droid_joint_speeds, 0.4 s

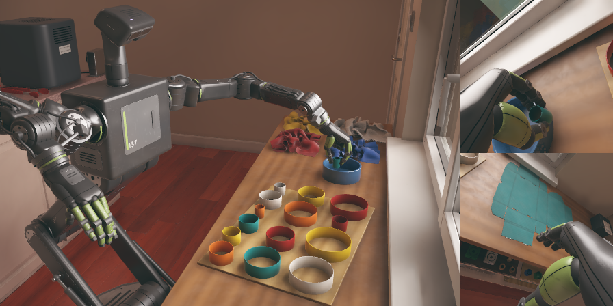R joints 39 135 -42 134 110 -35 14, 300 -411 236, 0 0 -100, 100 0 0, 96, tips 15 -12 123, 21 106 124, 4 106 125, -13 107 122, -28 104 102. L joints 76 71 -79 88 59 -61 47, 548 473 104, 0 0 -100, -92 -39 0, 17, tips 15 -31 124, 23 -64 125, 6 -63 125, -10 -43 56, -22 -42 51. Torso joints 319. Base. Camera 949 -957 728, -46 80 -38, 87 50 -1

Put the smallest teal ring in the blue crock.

[0.00, 0.00, 0.00, 0.00, 0.00, 0.00, 0.00, 0.00, 0.000, 0.000, 0.000, 0.000, 0.000, 0.000, 0.000, 0.000, 0.000, 0.000, 0.000, 0.000, 0.000, 0.000, 0.000, -0.05, -0.02, 0.10, -0.67, 0.26, 0.17, -0.50, 0.97, 0.000, 0.000, 0.000, 0.000, 0.000, 0.000, 0.000, 0.000, 0.000, 0.000, 0.000, 0.000, 0.000, 0.000, 0.000, 0.000, 0.000, 0.000, 0.000]
